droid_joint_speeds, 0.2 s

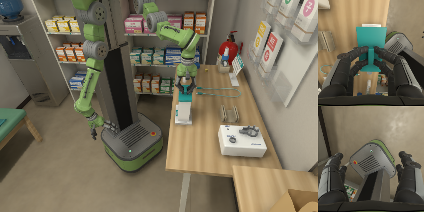R joints 74 -29 30 42 33 -64 59, 161 -272 604, 17 23 -96, -58 -76 -29, 126, tips 18 -74 147, 18 74 147, -18 74 147, -18 -74 147. L joints -17 -10 69 40 42 -121 99, 503 66 941, 1 -1 -100, -76 -65 0, 8, tips 19 12 146, 18 -12 146, -18 -12 146, -18 12 146. Torso joints 822. Base. Camera 982 -546 1508, -56 50 -66, 69 73 -3

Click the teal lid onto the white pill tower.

[-0.01, 0.00, 0.00, 0.00, 0.00, 0.00, 0.01, 0.00, 0.000, 0.000, 0.000, 0.000, 0.000, 0.000, 0.000, 0.000, 0.000, 0.000, 0.000, 0.000, 0.00, 0.02, -0.05, 0.00, -0.03, 0.06, -0.03, 1.00, 0.000, 0.000, 0.000, 0.000, 0.000, 0.000, 0.000, 0.000, 0.000, 0.000, 0.000, 0.000, 0.000, 0.000, 0.000, 0.00]
